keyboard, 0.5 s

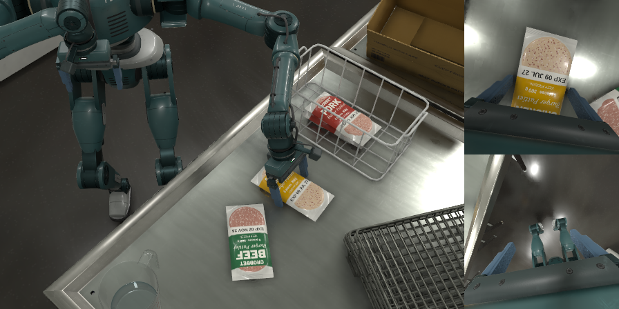R -332 852 864, 0 100 0, -100 0 -7, 110. L 161 1069 710, 24 95 -20, -61 -1 -79, 110. Camera 1088, 0 79 61, 100 -1 0

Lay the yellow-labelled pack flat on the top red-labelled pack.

L> x54
